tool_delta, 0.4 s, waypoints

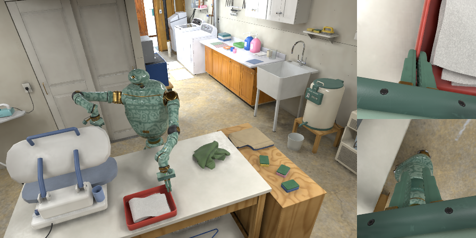R -680 937 1456, 0 100 1, -84 -1 54, 20. L -147 1116 1012, 15 87 -48, -95 0 -31, 4. Base. Camera 1162, -4 51 86, 100 8 0

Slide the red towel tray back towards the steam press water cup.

R500500500 L505502499499501500499 B500500500
